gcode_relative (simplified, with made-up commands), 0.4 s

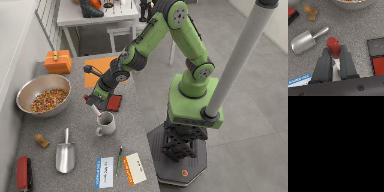R 471 236 217, 62 9 -78, 4 -100 -9, 18. Camera 176 673 834, 9 -62 -78, -99 -16 0

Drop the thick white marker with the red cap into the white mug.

G91 G1 X-18.0 Y3.8 Z-53.3 A0.0 B-0.5 C0.0 S9.1
